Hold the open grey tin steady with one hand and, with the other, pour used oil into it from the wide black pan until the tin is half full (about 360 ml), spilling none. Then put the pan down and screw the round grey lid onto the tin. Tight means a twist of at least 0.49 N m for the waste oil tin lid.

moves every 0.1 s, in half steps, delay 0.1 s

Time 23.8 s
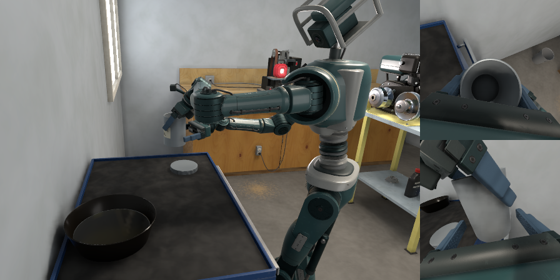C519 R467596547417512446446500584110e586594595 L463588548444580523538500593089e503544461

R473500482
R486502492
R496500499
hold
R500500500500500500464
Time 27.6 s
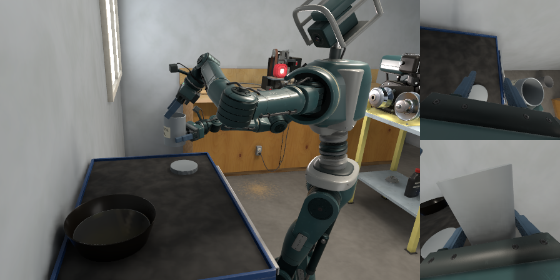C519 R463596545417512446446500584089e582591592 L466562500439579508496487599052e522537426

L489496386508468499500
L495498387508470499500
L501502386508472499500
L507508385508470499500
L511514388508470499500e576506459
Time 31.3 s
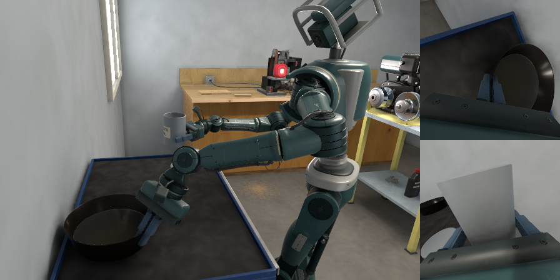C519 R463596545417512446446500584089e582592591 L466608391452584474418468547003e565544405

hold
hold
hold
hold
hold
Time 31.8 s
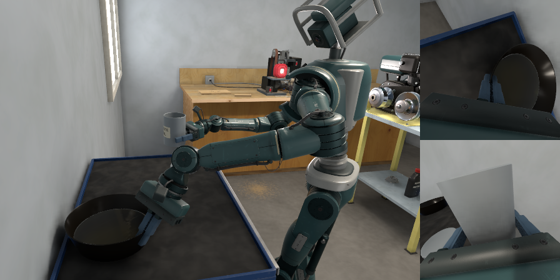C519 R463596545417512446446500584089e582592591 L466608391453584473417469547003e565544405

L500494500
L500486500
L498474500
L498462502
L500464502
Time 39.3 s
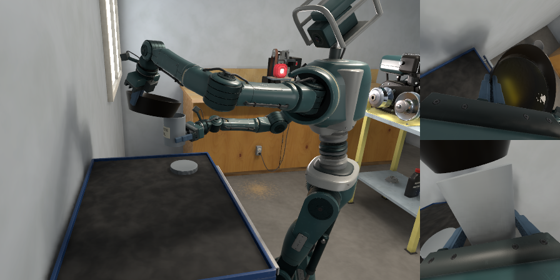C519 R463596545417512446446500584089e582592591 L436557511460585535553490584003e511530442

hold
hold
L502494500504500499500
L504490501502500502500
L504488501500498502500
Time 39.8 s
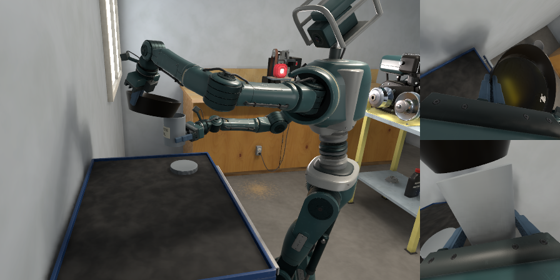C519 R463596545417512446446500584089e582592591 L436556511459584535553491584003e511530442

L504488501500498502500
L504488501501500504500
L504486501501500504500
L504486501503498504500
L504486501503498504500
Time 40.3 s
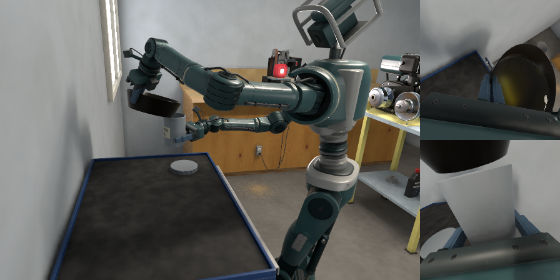C519 R463596545417512446446500584089e582592591 L436554511455583532552496585003e511529442

L504488501500500502500
L504488499500500502500
L502490502500500502500
L504490501502500502500
L504490501502500502500
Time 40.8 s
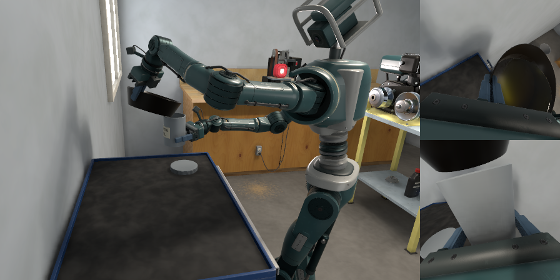C519 R463596545417512446446500584089e582592591 L436552511451582529552500585003e511529442

L504488501502500502500
L502488502502500500500
L502490502502500500500
L502492502
L504494501502500500500
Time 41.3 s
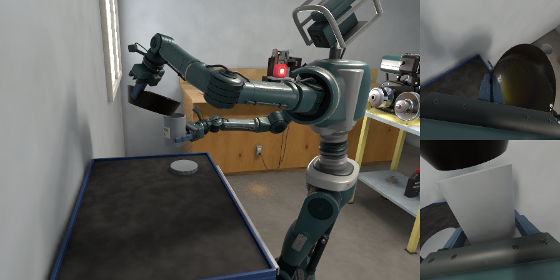C519 R463596545417512446446500584089e582592591 L437550512449581528552503585003e511528442

hold
hold
L502494502504500499500
hold
hold
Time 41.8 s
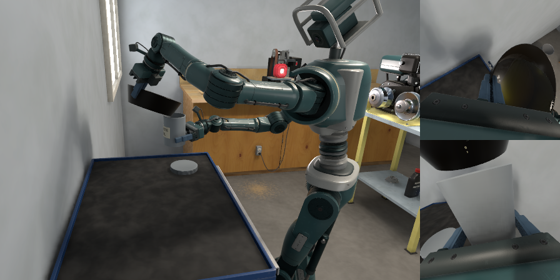C519 R463596545417512446446500584089e582592591 L437550512448581527552504586003e511528442

L504496499
hold
L504494499502500500500
hold
hold
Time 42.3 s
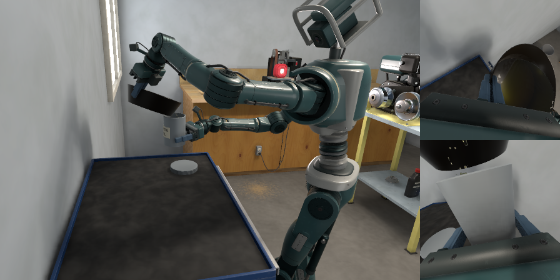C519 R463596545417512446446500584089e582592591 L437550512448581527552505585003e511528442

hold
hold
hold
L502496502
hold
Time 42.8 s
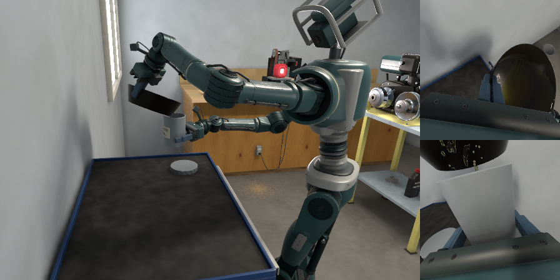C519 R463596545417512446446500584089e582592591 L437550512448581527552505585003e511528442

hold
L504494499502500500500
hold
hold
L502496502
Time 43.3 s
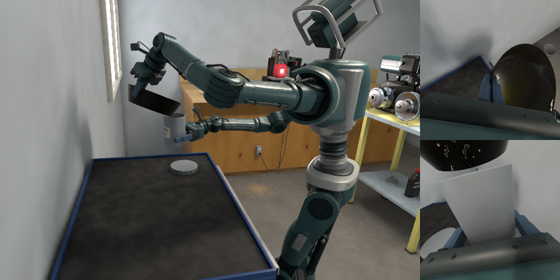C519 R463596545417512446446500584089e582592591 L437550512447581526552506585003e511528442

hold
hold
hold
hold
L502494502504500499500
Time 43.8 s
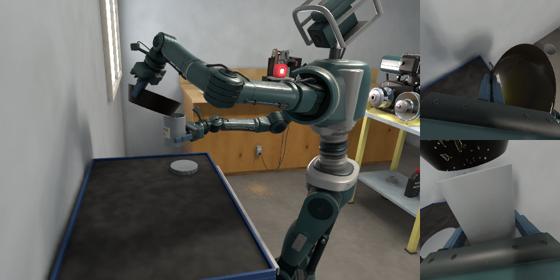C519 R463596545417512446446500584089e582592591 L437550512447581526552506585003e511528442

hold
L504494499502500500500
L504494499
hold
hold
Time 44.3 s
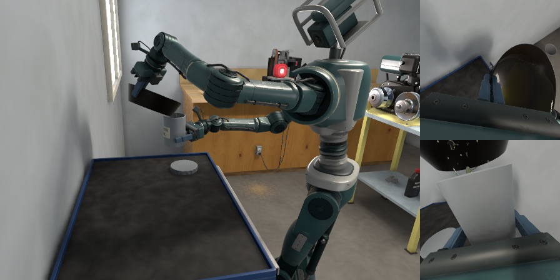C519 R463596545417512446446500584089e582592591 L437549512447581525552507585003e511528442

hold
L502494502
hold
L502494502502500500500
hold
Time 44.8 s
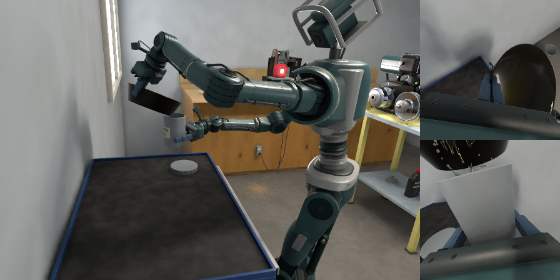C519 R463596545417512446446500584089e582592591 L437549512447581525552507585003e511527443

hold
L504496499
L504494499504500499500
hold
hold
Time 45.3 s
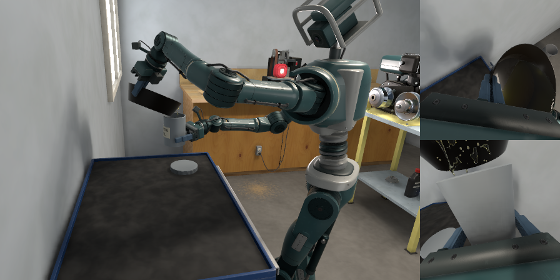C519 R463596545417512446446500584089e582592591 L437549512446580525552509585003e511527442

hold
L502494502502500500500
hold
hold
L504496501
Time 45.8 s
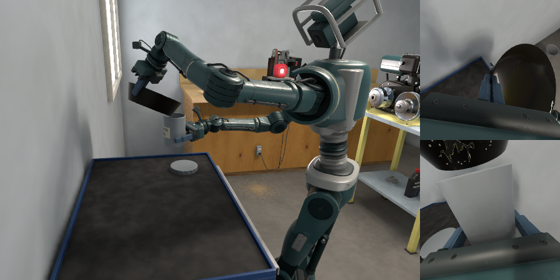C519 R463596545417512446446500584089e582592591 L437548512445580524551509585003e511527443

hold
L504494499
L502494500502500500500
hold
L502496502
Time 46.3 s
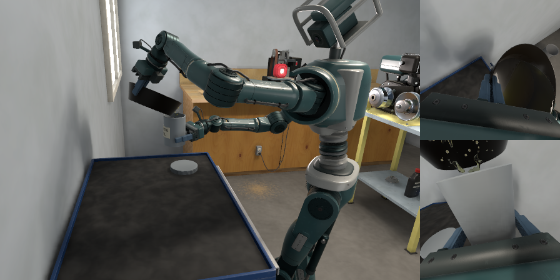C519 R463596545417512446446500584089e582592591 L437548512445580524552510585003e511527443

L504494501
hold
hold
L502496500502500500500
L502494500
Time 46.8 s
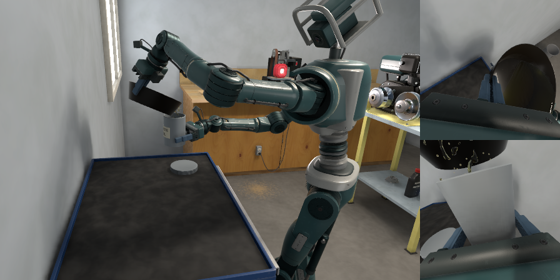C519 R463596545417512446446500584089e582592591 L438548513445580524552510585003e511527443

hold
L502494502504498499500
hold
L504496501502500500500
hold
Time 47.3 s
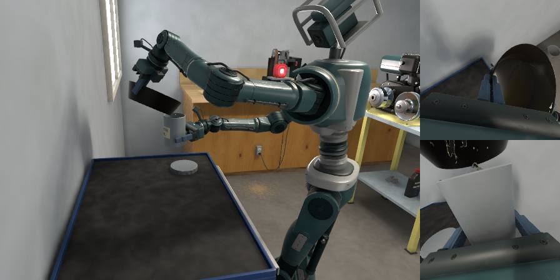C519 R463596545417512446446500584089e582592591 L437547513444579523551511586003e511527443

hold
L502496500
hold
hold
hold
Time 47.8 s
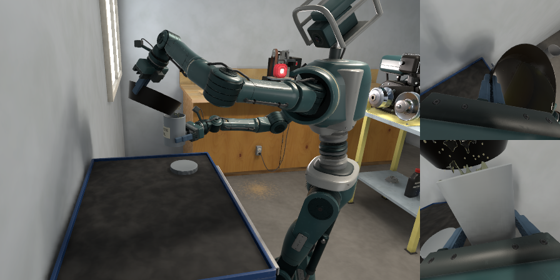C519 R463596545417512446446500584089e582592591 L438547513444579523551512585003e511527443

L502496502502500500500
hold
L504496499
L504494499
L504494499502500500500
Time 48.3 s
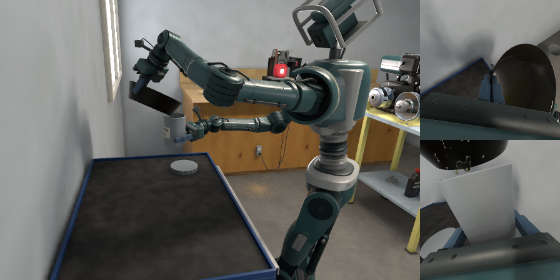C519 R463596545417512446446500584089e582592591 L438547513443579522551512585003e511527443

hold
L502496502
L502496502502500500500
L502494502
hold
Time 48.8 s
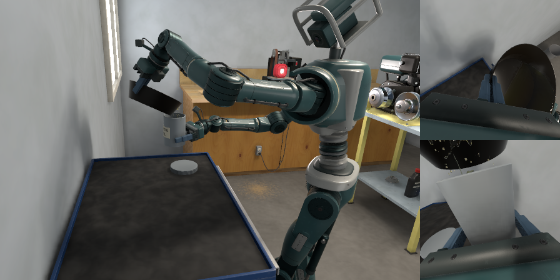C519 R463596545417512446446500584089e582592591 L438547513442579522551514585003e511527443

L504494499504500499500
L504496499502500502500
L502494502
hold
hold
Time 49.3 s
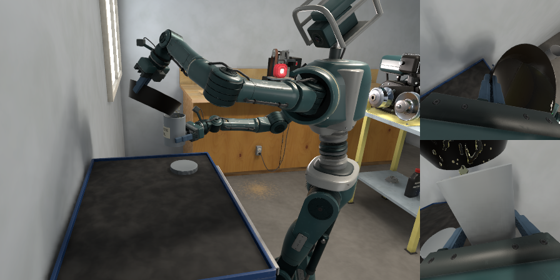C519 R463596545417512446446500584089e582592591 L438546513441578521551515585003e511527443

L504496499502500500500
L504494499
hold
L502494502502500500500
hold
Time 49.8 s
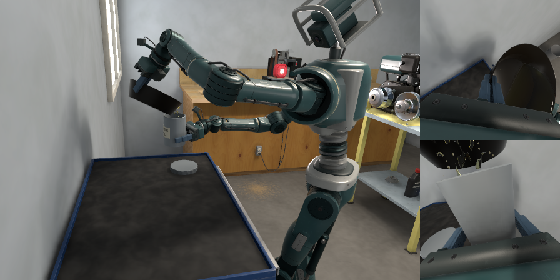C519 R463596545417512446446500584089e582592591 L438546513441578521550516585003e511526443

L504494501502500500500
L504494501502500500500
hold
L502496502502500500500
L502494500
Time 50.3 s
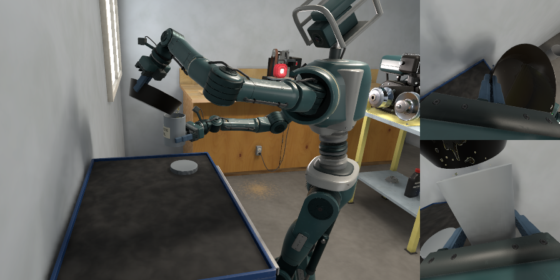C519 R463596545417512446446500584089e582592591 L438545513440578520550517585003e511526443

L502494500502500500500
L504494501502500502500
hold
L504496501502500500500
hold
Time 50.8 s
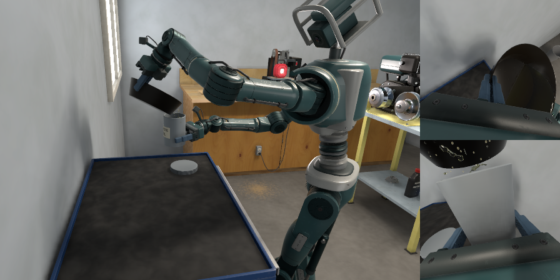C519 R463596545417512446446500584089e582592591 L439544513439577520550518585003e511526443

L502494502500500500500
hold
L504494501
L504494499502500502500
hold
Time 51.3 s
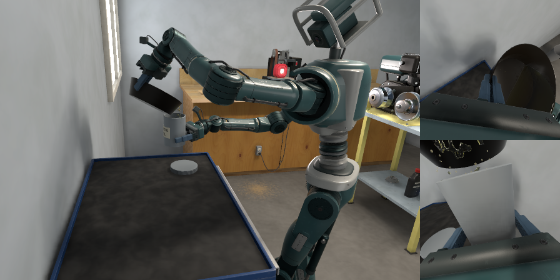C519 R463596545417512446446500584089e582592591 L439544514439577519550519584003e511526443

L502494502
L502494502500500500500
hold
L504496501
L504494501502500500500
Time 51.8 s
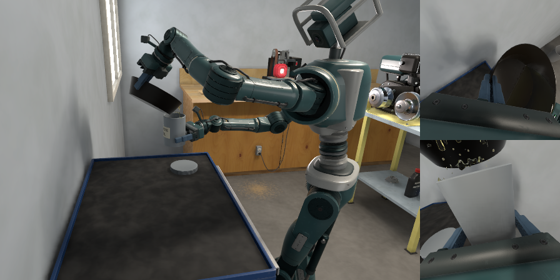C519 R463596545417512446446500584089e582592591 L439543514437576518550521584003e511526444

L504494501500500502500
Le502492500
L504496501
L504494501502500500500
L504494501500500502500
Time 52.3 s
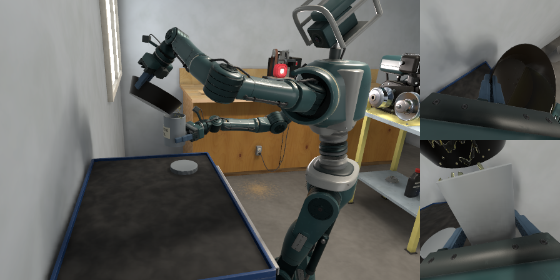C519 R463596545417512446446500584089e582592591 L439543514436575517549523584003e511525443

hold
L502496502
L502496502500500500500
L504494501500500502500
L505494503500500502500
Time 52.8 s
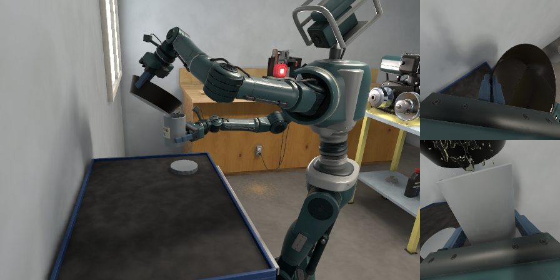C519 R463596545417512446446500584089e582592591 L440542514435574515549525583003e511524444

hold
L504496501500500502500
L504496501
L504496501500500502500
L505494503
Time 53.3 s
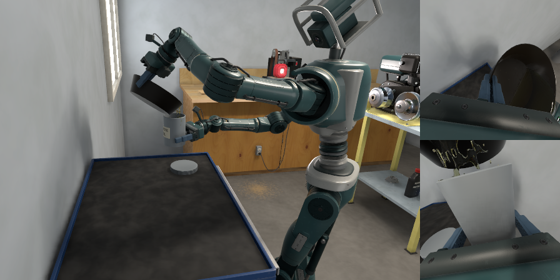C519 R463596545417512446446500584089e582592591 L440542515433573515548527583003e511524444

L505494503500500502500
L504494501498500502500
L504496501
L504494501500500502500
L504494501500500502500
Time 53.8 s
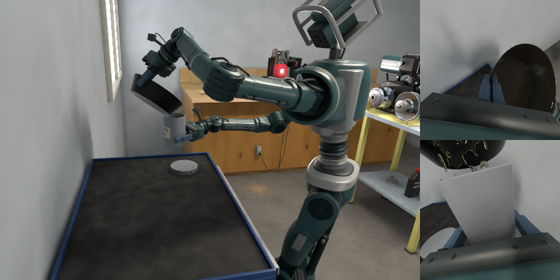C519 R463596545417512446446500584089e582592591 L441541515432572513548530583003e511524444

L504494501498500502500
L505494503
L505494503500500502500
L507494503501500504500
L507496503499500504500
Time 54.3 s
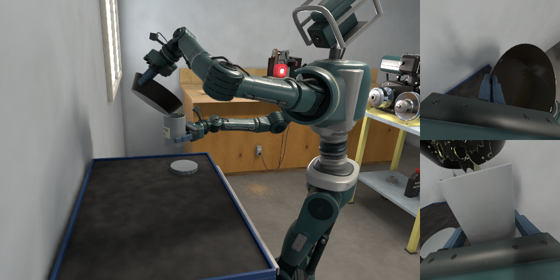C519 R463596545417512446446500584089e582592591 L442540516430570512547533582003e511523445

L504494501498500502500
L505494503498500502500
hold
L502500500502500500500
L499502496505500495500
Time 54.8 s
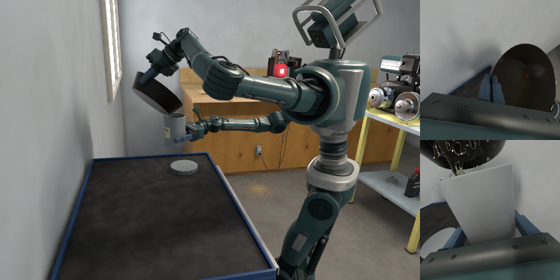C519 R463596545417512446446500584089e582592591 L442539517428568510546536581003e511523445

L495506493508500490500
L490512492512500486500
L486518488515500483500
L486522488517500481500
L488524488519500481500
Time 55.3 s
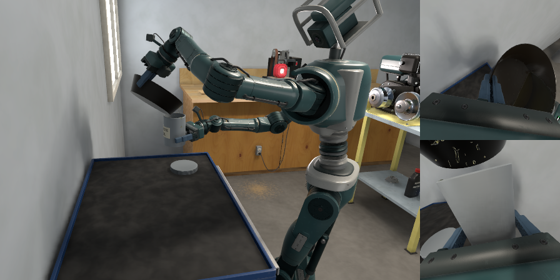C519 R463596545417512446446500584089e582592591 L440543514436575517549523584003e511525443

L490526490519500481500
L490526492517500481500
L493522493513500483500
L495516495510500488500
L497508496508500490500
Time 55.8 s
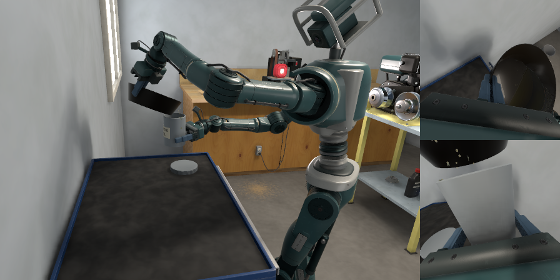C519 R463596545417512446446500584089e582592591 L437550512449581528551503586003e511528442

hold
hold
hold
hold
hold
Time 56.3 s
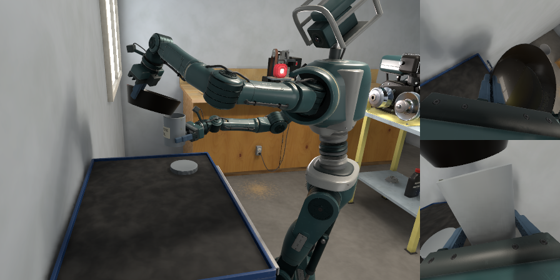C519 R463596545417512446446500584089e582592591 L436551512451582529551500586003e511528442

hold
hold
hold
hold
hold
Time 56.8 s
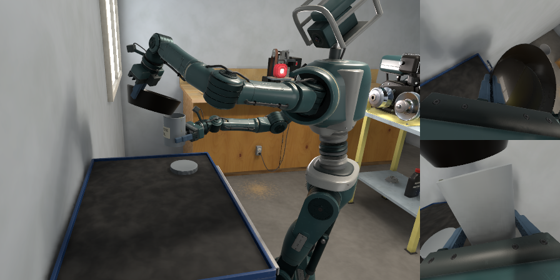C519 R463596545417512446446500584089e582592591 L436551512451582529551500586003e511528442

hold
hold
hold
hold
hold
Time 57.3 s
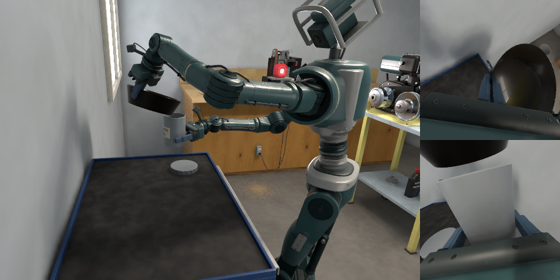C519 R463596545417512446446500584089e582592591 L436551512451582529551500586003e511528442

hold
hold
hold
hold
hold
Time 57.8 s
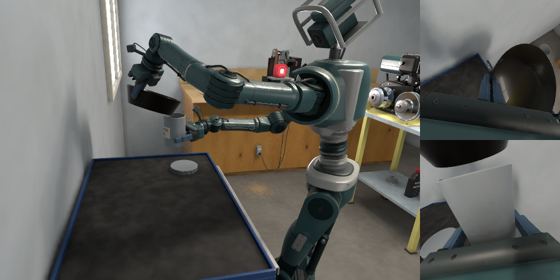C519 R463596545417512446446500584089e582592591 L436551512451582529551500586003e511528442

hold
hold
hold
hold
hold
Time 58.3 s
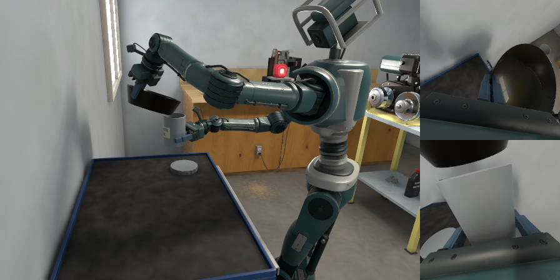C519 R463596545417512446446500584089e582592591 L436551512451582529551500586003e511528442

hold
hold
hold
hold
L499502496506500497500
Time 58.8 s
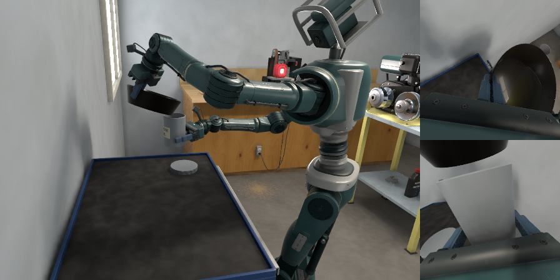C519 R463596545417512446446500584089e582592591 L436551512451582529551500586003e511528442

L495508493507500493500
L485516486512500488500
L479522483515500483500
L474530476519500479500
L471534475520500476500
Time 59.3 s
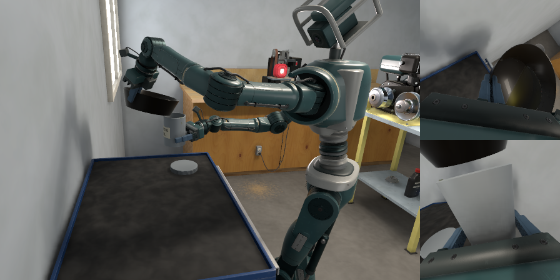C519 R463596545417512446446500584089e582592591 L433555508459584537551487585003e511530443

L476532466521496478500
L484524454517490481500
L499516435512482486500
L511510423508478490500
L521504411505472495500
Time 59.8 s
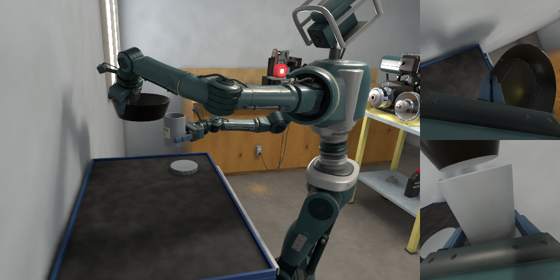C519 R463596545417512446446500584089e582592591 L429562496469583546539468586003e513534438

L528500404504468497500
L534498401502466500500
L534500401502466500500
L534506401502464498500
L532514401502464498500
